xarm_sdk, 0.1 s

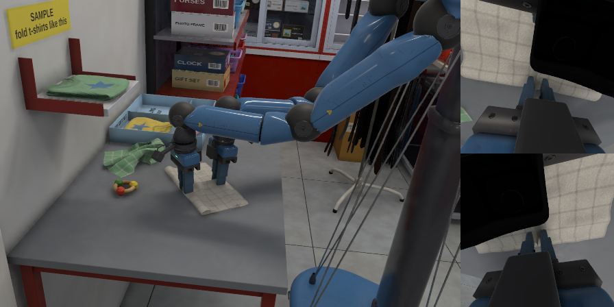R 543 62 835, 5 4 -100, 59 -81 0, 17. L 631 125 834, -6 -4 -100, -59 81 0, 17. Base. Camera 457 1141 1443, 5 -90 -43, -99 -8 7
right.set_servo_cartesian([542.9, 61.5, 834.8, 179.9, -3.7, 36.0])
right.set_gripper_position(155)
left.set_servo_cartesian([630.9, 125.0, 834.1, -179.9, -4.1, -143.8])
left.set_gripper_position(156)
base.move(0.0, 0.0, 0.0)

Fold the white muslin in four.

right.set_servo_cartesian([543.5, 61.4, 833.4, 179.9, -3.7, 36.0])
right.set_gripper_position(153)
left.set_servo_cartesian([631.0, 125.1, 831.7, -179.9, -4.2, -143.8])
left.set_gripper_position(155)
base.move(0.1, -0.1, 0.0)
